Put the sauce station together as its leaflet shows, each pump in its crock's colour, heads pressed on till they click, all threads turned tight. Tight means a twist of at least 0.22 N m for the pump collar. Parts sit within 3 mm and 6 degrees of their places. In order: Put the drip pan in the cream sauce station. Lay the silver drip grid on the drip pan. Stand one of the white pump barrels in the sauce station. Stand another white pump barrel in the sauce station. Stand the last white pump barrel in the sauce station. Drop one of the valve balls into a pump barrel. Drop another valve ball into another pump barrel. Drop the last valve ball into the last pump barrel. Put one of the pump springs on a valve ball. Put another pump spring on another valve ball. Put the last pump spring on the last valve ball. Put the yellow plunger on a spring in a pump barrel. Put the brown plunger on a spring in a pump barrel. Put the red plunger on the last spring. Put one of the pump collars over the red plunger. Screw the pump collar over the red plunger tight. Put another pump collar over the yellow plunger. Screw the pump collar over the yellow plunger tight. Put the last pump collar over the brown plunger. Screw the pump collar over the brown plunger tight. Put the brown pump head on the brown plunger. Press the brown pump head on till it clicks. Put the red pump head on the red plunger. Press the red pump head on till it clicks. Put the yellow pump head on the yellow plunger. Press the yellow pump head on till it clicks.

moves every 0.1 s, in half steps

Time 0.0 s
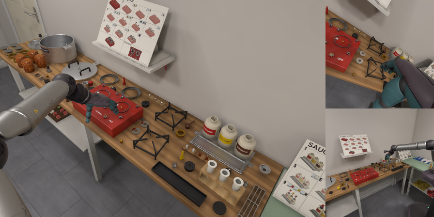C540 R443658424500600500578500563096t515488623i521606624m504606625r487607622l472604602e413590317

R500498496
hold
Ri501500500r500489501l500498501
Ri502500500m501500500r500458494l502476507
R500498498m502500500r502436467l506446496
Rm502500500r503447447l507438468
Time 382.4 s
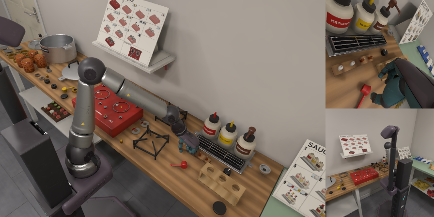C540 R540705416491599492599508488026t515519625i515574625m507544575r490540566l479539560e442605424

R487496459551500487500e493474395
R489518461549500489500e509486416
R492532465547500489500e525496429
R494542472545500489500e538502434
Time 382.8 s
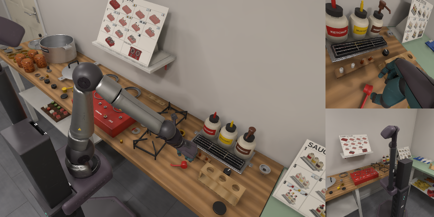C540 R538706412496598518599506490026t515519625i515575625m507544575r490540566l479539560e442602410

R496548476547500489500e550508437
R497552480549500487500
R499554484549500487500
R501548486545502487500
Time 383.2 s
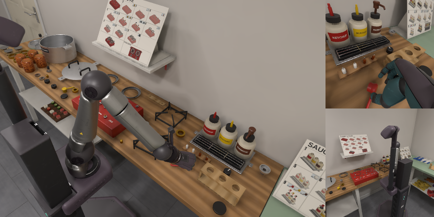C540 R538715410501589546600503492026t515519625i515575625m507544575r490540566l479539560e451604401

R501540488539502489500
R501526492527502492500
R500514494
R500506498506500496500
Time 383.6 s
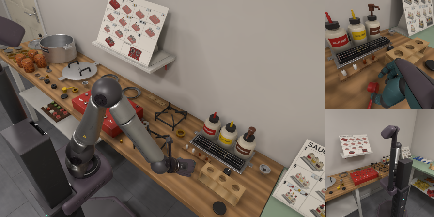C540 R538719409505581558600500491026t515519625i515575625m507544575r490540566l479539560e460607396

hold
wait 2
R498500500
R498506504
R497514508
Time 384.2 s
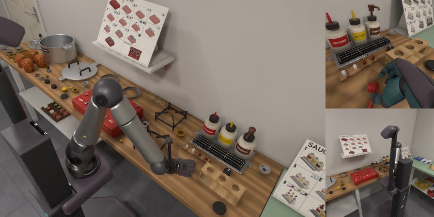C540 R538720409506581558600500491026t515519625i515575625m507544575r490540566l479539560e461608396

R497522514
R499526518
R501526518
R501522516
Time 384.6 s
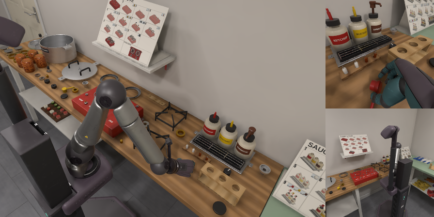C540 R538723411505581558600500491026t515519625i515575625m507544575r490540566l479539560e464609397

R501516512
R499510508t500506500i500496501
hold
Rt500506500i500496500
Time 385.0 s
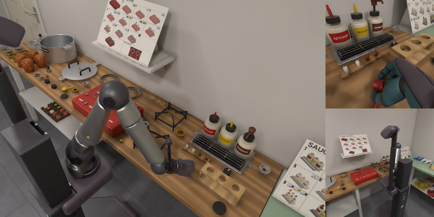C540 R538726413505581558600500491022t515521625i515573626m507544575r490540566l479539560e466610397

Rt500505500i500493500
Rt500505500i500493500
Rt500505500
Rt500501499i500498499
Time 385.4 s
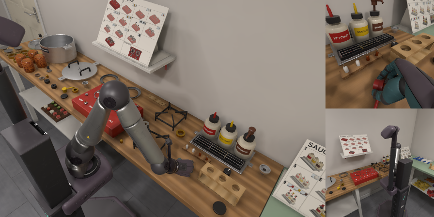C540 R538726414505581558600500491014t515527625i515567626m507544575r490540566l479539560e466610397

Rt500507498i501492498m500500499r500500499l500501499
Rt501513496i502486496m500500497r500500497l500500498
Rt501518495i502482495l501500497
Rm500500497r500500497l501500497
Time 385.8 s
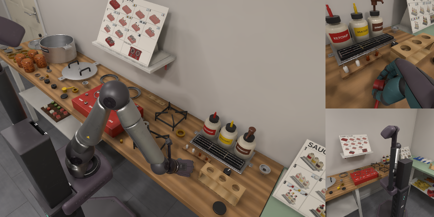C540 R538726414505581558600500491012t515528624i515565625m507544572r490540564l479539558e466610397

Rt501518495m500500497r500500497
Rm500500497l500500497
Rm500500497r500500497
R498498502
Rm500500497r499500497l500501498
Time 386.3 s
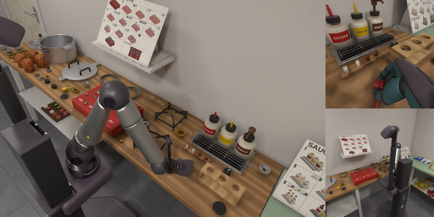C540 R538726414505581558600500491011t515528624i515565626m507544568r491540560l479539554e466610397

hold
R498500500m500500497r500501497l500501498
hold
Ri503483494m500500497l500501499
Rm500501498r499501499l500501499
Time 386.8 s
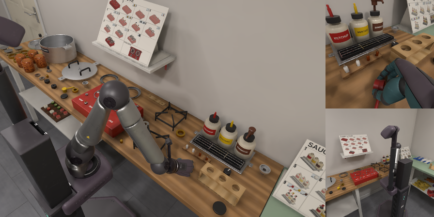C540 R538726414505581558600500491011t515528624i515565626m507544565r491541557l479540552e466610397

R498490500498500502500
R498476500494502502500
R498466502486506503500r500502499l500501500
R498468504472512504500
